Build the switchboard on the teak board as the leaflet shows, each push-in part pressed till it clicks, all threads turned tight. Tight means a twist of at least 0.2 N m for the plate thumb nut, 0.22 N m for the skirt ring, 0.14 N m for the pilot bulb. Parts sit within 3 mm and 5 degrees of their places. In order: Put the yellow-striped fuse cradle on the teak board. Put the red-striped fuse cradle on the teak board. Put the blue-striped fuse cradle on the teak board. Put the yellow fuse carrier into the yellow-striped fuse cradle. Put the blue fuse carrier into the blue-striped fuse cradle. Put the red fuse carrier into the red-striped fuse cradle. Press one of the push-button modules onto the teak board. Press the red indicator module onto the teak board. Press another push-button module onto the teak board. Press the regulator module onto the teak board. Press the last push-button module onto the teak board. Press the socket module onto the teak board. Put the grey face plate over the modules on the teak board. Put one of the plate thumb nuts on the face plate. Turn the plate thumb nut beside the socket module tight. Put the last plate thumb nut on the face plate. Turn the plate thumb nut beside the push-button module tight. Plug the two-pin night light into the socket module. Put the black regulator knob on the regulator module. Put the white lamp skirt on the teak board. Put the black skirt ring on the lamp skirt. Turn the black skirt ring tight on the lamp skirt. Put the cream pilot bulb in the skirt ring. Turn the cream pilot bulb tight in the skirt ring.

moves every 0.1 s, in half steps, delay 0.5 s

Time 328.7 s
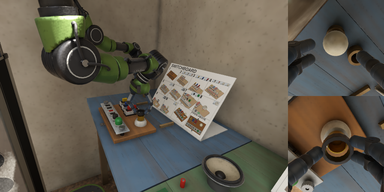C521 R500578405505600500600495494035t500474644i512526646m488526646e459512337 L499574523500600500592500460055t500537646i512465646m488464647e429497465

R502502496505500503500
R500504496
R499508497
R499510497
R498512499
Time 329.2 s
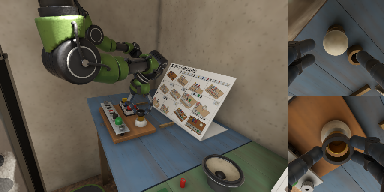C521 R500578405504600500600496494035t500474644i512526646m488526646e460512337 L499574523500600500592500460055t500537646i512465646m488464647e429497465

R498512499500500500500
R498512499
R499512497
R499512497
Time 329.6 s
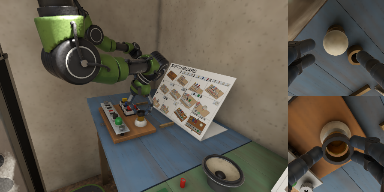C521 R500579405503600502600497494035t500474644i512526646m488526646e459512337 L499574523500600500592500460055t500537646i512465646m488464647e429497465

R499512497
R499512497
R499512497
R499510497
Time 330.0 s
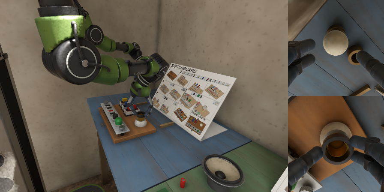C521 R500581405503600502600497494035t500474644i512526646m488526646e460512337 L499574523500600500592500460055t500537646i512465646m488464647e429497465

hold
hold
R499498497
hold
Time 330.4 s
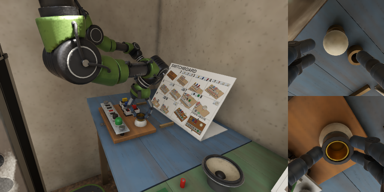C521 R500583405503600502600497494035t500474644i512526646m488526646e460512338 L499574523500600500592500460055t500537646i512465646m488464647e429497465

hold
hold
hold
hold
R500500500500538500500
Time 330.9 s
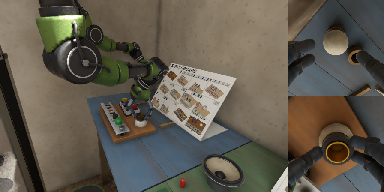C521 R500584405503600502600497494035t500474644i512526646m488526646e460512338 L499574523500600500592500460055t500537646i512465646m488464647e429497465

R500500500500578500500
R499500502500610500500
R499500502500622500500
R501500503500624500500
R502500501500626500500
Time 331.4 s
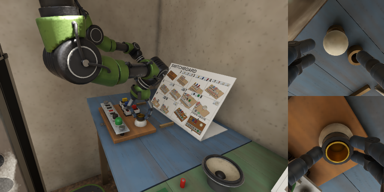C521 R500584405503600502600497494035t500474644i512526646m488526646e460512338 L499574523500600500592500460055t500537646i512465646m488464647e429497465

R502500501501626498500
R502500501503620499500t500514496i500486496m500487497
R502498501503586499500t500505499i500495499m500495499
R500498500503548499500t500499500i500501500m500501500
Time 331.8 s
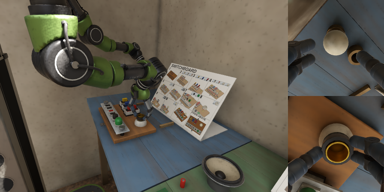C521 R500584405504600500585497448035t500474644i512526646m488526646e456513333 L499574523500600500592500460055t500537646i512465646m488464647e429497465

Rt500498500i500502500m500502500
R500500500t500497500i500503500m500503500
Rt500497500i500503500m500503500
hold
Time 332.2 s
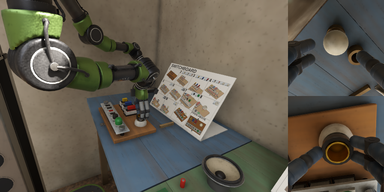C521 R500584405503600497532496405035t500474644i512526646m488526646e449512325 L499574523500600500592500460055t500537646i512465646m488464647e429497465

hold
R498498499500494500500t500499500i500501500
R497500496502458501500t500498501i500501500
R498500495501418503500t500498501
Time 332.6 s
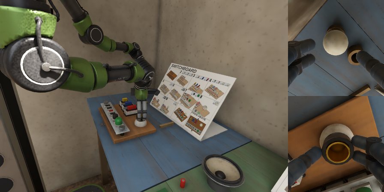C521 R500584405502600497511497401040t500472644i512529647m488529646e448512323 L499574523500600500592500460055t500537646i512465646m488464647e429497465

R498500495503384504500t500498501
R499500497502370505500
R501500498502366505500t500499500
R499500497501370507500
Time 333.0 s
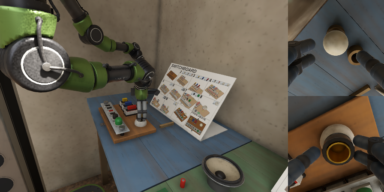C521 R500584405502600497512497401044t500470644i512531647m488531646e448512323 L499574523500600500592500460055t500537646i512465646m488464647e429497465

R499498497501406507500
R499498497500446504500m500501500
hold
hold
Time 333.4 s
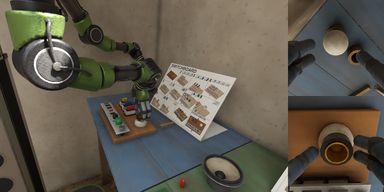C521 R500584405503600499560497420047t500468646i512532647m488531646e452513329 L499574523500600500592500460055t500537646i512465646m488464647e429497465

hold
hold
R504498495
R511498496
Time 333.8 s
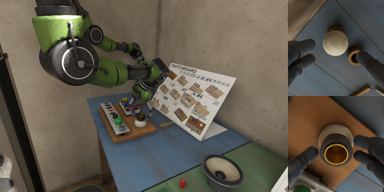C521 R500585405500600501594500466048t500467645i512532647m488532646e459512336 L499574523500600500592500460055t500537646i512465646m488464647e429497465

R522498509
R533500523
R545500526
R557500516t500503500
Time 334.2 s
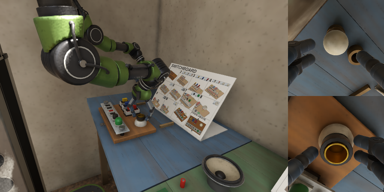C521 R500585405500600500595500468048t500467645i512532647m488532646e459512337 L499574523500600500592500460055t500537646i512465646m488464647e429497465

R560500496
R555500473t500506499
R540500450t500507499
R518500435t500507499
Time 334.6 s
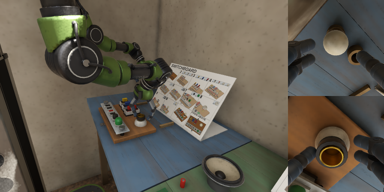C521 R503585406499600500595501468051t500464646i512532647m488532646e461512339 L499574523500600500592500460055t500537646i512465646m488464647e429497465

R491500431t500504500
R468502438
R450502456t500497501
R441502476t500494501
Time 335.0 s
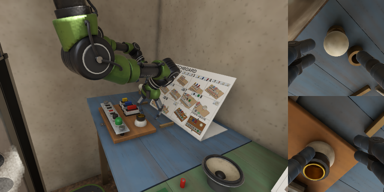C521 R512585408500600500595500468052t500463646i512532647m488532646e467511343 L499574524500600500592500460055t500537646i512465646m488464647e429497465

R437502501t500492501
R441502525t500490501
R457502548t500488502
R477500562t500488502
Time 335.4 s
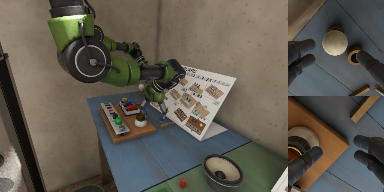C521 R514584399500600501595501468041t500474644i512532647m488532646e464512339 L499574523500600500592500460055t500537646i512465646m488464647e429497465

R504500564t500493501
R524500556t500498500
R543500539t500502500
R554500517t500505499
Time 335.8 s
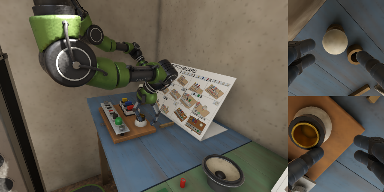C521 R505585396499600499595500468041t500473644i512532647m488532646e458513334 L499574523500600500592500460055t500537646i512465646m488464647e429497465

R555498491
R550498471t500506499
R537500451t500507499
R517500437t500507499
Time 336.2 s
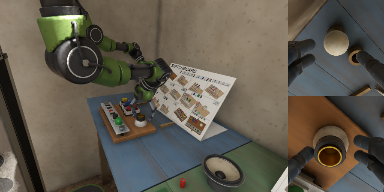C521 R503585406500600500595500468054t500461646i512532647m488532646e462512339 L499574523500600500592500460055t500537646i512465646m488464647e429497465

R490502429t500505500
R469500436
R451500454t500498501
R439502475t500495501
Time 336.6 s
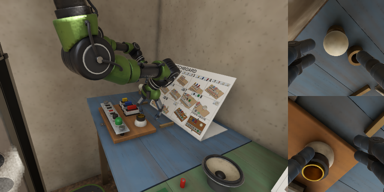C521 R512585408500600501595500468053t500462646i512532647m488532646e467511343 L499574523500600500592500460055t500537646i512465646m488464647e429497465

R437502502t500493501
R441502525t500490501
R458502546t500488502
R475500561t500488502
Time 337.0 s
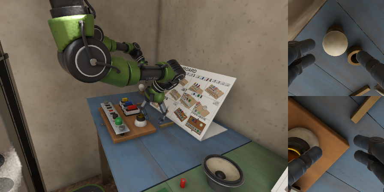C521 R514585399500600501595500467042t500473644i512532647m488532646e464512339 L499574523500600500592500460055t500537646i512465646m488464647e429497465

R484500552t500493501
R484500532t500498500
R486498511t500502500
Rt500505499
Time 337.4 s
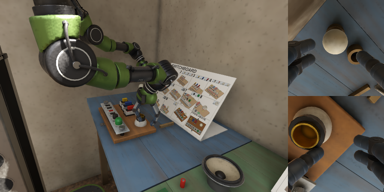C521 R505585396499600499595500468041t500474644i512532647m488532646e458513334 L499574523500600500592500460055t500537646i512465646m488464647e429497465

hold
hold
hold
Rt500501500
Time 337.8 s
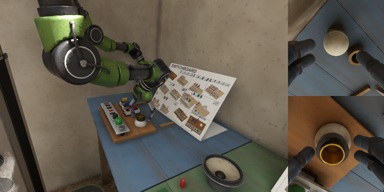C521 R501585405500600500595500468053t500461646i512532647m488532646e460512337 L499574523500600500592500460055t500537646i512465646m488464647e429497465

R503500499
R509502495
R519502502
R529502518
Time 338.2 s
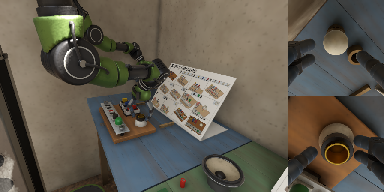C521 R500585405500600500595500468049t500466645i512532647m488532646e459512337 L499574523500600500592500460055t500537646i512465646m488464647e429497465

R541500526
R553500524
R559500507t500503500
R559500484t500505500
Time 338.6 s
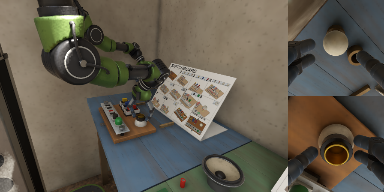C521 R501585405500600500595500468048t500467645i512532647m488532646e459512337 L499574523500600500592500460055t500537646i512465646m488464647e429497465

R546500460t500506500
R531500442t500507499
R506500434
R480500432
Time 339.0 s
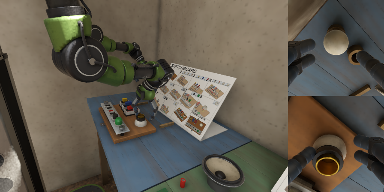C521 R506586408499600500595501468052t500463646i512532647m488532646e464512341 L499574523500600500592500460055t500537646i512465646m488464647e429497465

R459500447t500498500
R444502464t500495501
R438502490t500493501
R438502514t500491502
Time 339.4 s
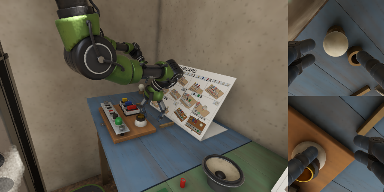C521 R515586405500600500595500468046t500469646i512532647m488532646e468511343 L499574523500600500592500460055t500537646i512465646m488464647e429497465

R443502539t500488502
R454500562t500486503
R468500560t500490501
Rt500495501
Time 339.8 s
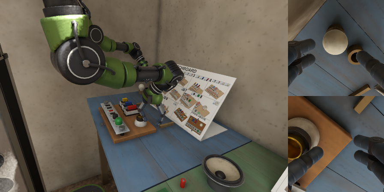C521 R511586396500600500595500468040t500475644i512532647m488532646e462512337 L499574523500600500592500460055t500537646i512465646m488464647e429497465

R492500516t500501500
Rt500505499
hold
hold
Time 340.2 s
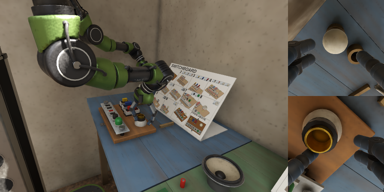C521 R502586399500600500595500469050t500465646i512532647m488532646e458513335 L499574523500600500592500460055t500537646i512465646m488464647e429497465

hold
hold
Rt500502500i500498500m500499500
R498498499500498500500t500505499i500495499m500496499
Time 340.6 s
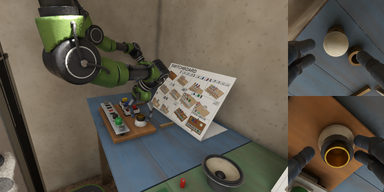C521 R500586405500600500595500468052t500463646i512532647m488532646e460512337 L499574523500600500592500460055t500537646i512465646m488464647e429497465

R499496497500472500500t500502500i500498500m500499500
R499494497500446500500t500506499i500495499m500495499
R499494497500448500500t500505501i500496501m500494501
R499496497500466500500t500504501m500491501
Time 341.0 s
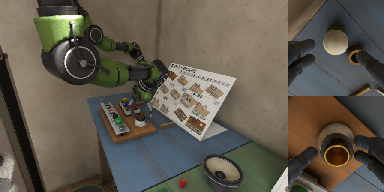C521 R500586405500600500595500468049t500466645i512532647m488532646e460512337 L499574523500600500592500460055t500537646i512465646m488464647e429497465

Rt500499500i500500501m500501500
Rt500508498i500494498m500496499
Rt500517494i500488496m500490496
R499500497500502500500t500522492i500484494m500485495
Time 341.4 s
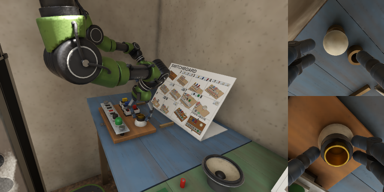C521 R500586405500600500598500479042t500470645i512528646m488530646e461512338 L499574523500600500592500460055t500537646i512465646m488464647e429497465

R499498497500512500500t500520493
R499498497500526500500t500521493i500483495m500484496
R499498497500536500500
R499498497500540500500
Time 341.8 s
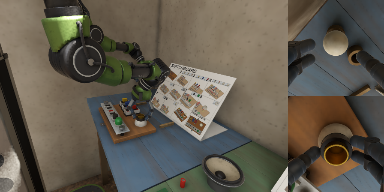C521 R500585405500600500600500494038t500472645i512526647m488527646e462512340 L499574523500600500592500460055t500537646i512465646m488464647e429497465

R499498497500542500500
R499498497500542500500
R499498497502542501500
R499498497502542501500
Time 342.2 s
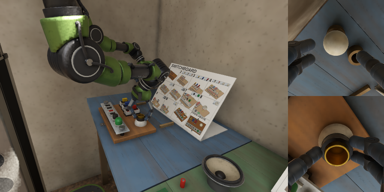C521 R500585405500600500599500486035t500473644i512525646m488526646e461512339 L499574523500600500592500460055t500537646i512465646m488464647e429497465

R499498497502542501500
R499498497500542500500
R499498497500534500500
R499498497500526500500
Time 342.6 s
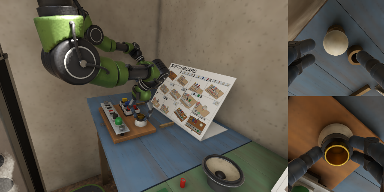C521 R500585405500600499593500464035t500474644i512525646m488526646e459512337 L499574523500600500592500460055t500537646i512465646m488464647e429497465

R499500497500492500500
hold
hold
hold
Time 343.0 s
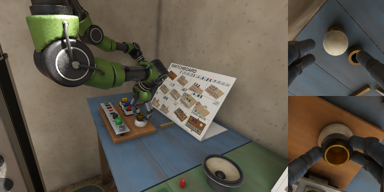C521 R500585405500600500583500444035t500474644i512525646m488526646e457513334 L499574523500600500592500460055t500537646i512465646m488464647e429497465

hold
Rt500512497i500490498m500490498
Rt500502500i500498500m500498500
Rt500499500i500501500m500501500
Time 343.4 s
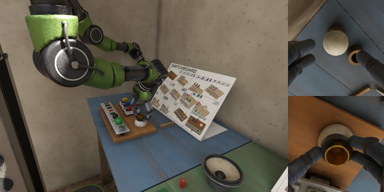C521 R500586405500600500583500445035t500474644i512525646m488526646e457513334 L499574523500600500592500460055t500537646i512465646m488464647e429497465

Rt500498500i500502500m500502500
Rt500497500i500503500m500504500
Rt500496500i500504500m500504500
hold
Ri500504500m500502500
hold
Rt500499501m500501500
R498492499 L499504497
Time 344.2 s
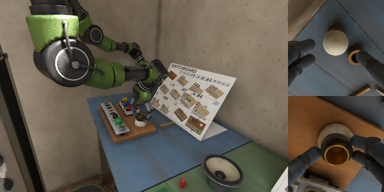C521 R500586405500600500584500445042t500470645i512528647m488529647e457513334 L499574523500600500592500460055t500537646i512465646m488464647e429497465

R498480499m500501500 L499516497
R499462493t500494500i500506500m500506500 L499530497
R504446478 L497542496
R509442453 L497546496
R519452420 L497542496
R525472394 L499532497t500493500i500507500m500507500
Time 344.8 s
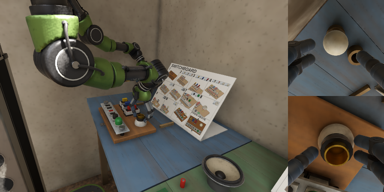C521 R500585405500600500584500445048t500467645i512532647m488532647e457513334 L499574523500600500592500460055t500537646i512465646m488464647e429497465

R527494375 L499518497t500488500i500512500m500512500
R528512374500500500500 Lt500488500i500512500m500512500
R526526382 Lt500497499i500502500m500502500
R521534401 Lt500493498i500504499m500504499
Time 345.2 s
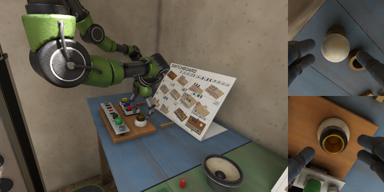C521 R501578402500600500584500445058t500462646i512537647m488537647e455513332 L499580523500600500592500460055t500537646i512465646m488464647e431496467

R514538429 Lt500487495i500509497m500509497
R509534458 Lt500483494i500513496m500513496
R503522479 Lt500485495
Lt500485496i500513497m500513497
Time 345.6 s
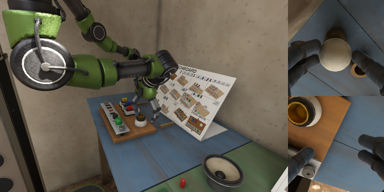C521 R505576385499600501584501445060t500461645i512538647m488538647e448512327 L499585523500600500592500460038t500528646i512473647m488473647e432494469

R500504496
hold
hold
L499484497
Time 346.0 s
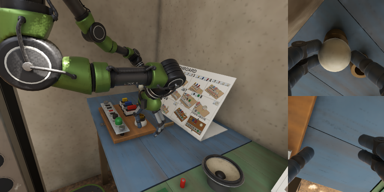C521 R508581372499600501584501445060t500461645i512538647m488538647e445512327 L499585523500600500592500460036t500526645i512473646m488473646e432494469

L499470497
L499456497
L498452495
L500450482
